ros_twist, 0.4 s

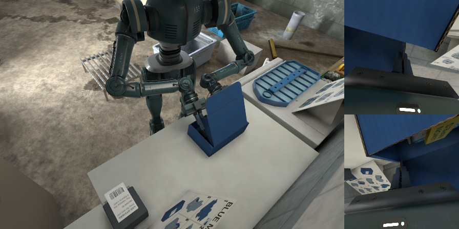R 519 -52 119, 87 11 -49, -8 99 8, 3. L 474 151 130, 94 31 -11, -32 95 -5, 2. Base. Camera 924 -400 802, -58 27 -77, 37 93 4

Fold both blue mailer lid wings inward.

right_twist: {linear: {x: -0.007, y: -0.001, z: -0.017}, angular: {x: 0.03, y: -0.19, z: 0.01}}
right_gripper: {position: 0.018}
left_twist: {linear: {x: -0.013, y: 0.015, z: -0.018}, angular: {x: 0.22, y: -0.14, z: -0.26}}
left_gripper: {position: 0.004}
cmd_vel: {linear: {x: 0.000, y: 0.000}, angular: {z: 0.000}}
